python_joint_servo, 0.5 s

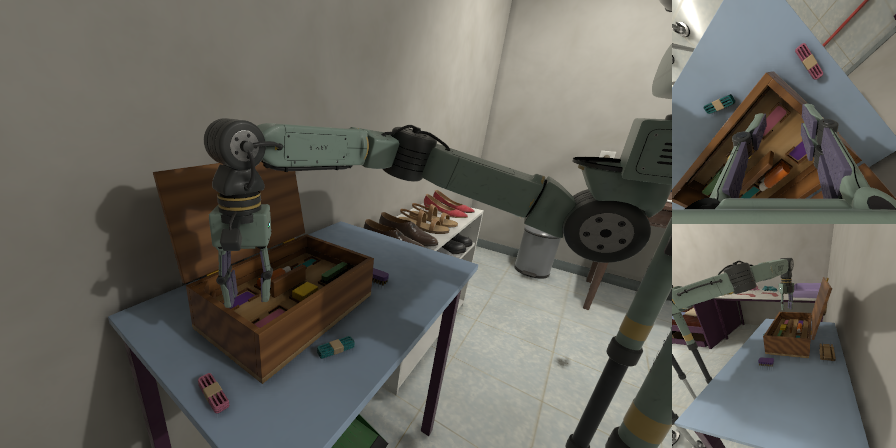R joints -8 104 -90 70 -76 94 -55, 664 431 151, -2 0 -100, 72 69 -1, 45. Torso joints 615. Base. Camera 263 697 456, 58 -73 -36, -77 -63 3
arm.servo_j([-0.145, 1.818, -1.579, 1.227, -1.319, 1.649, -0.952])
arm.gripper.move(0.045)
torso.move(0.615)
base.move(0.000, 0.000, 0.000)

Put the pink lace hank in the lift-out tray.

arm.servo_j([-0.406, 1.726, -1.622, 0.944, -1.411, 1.617, -1.573])
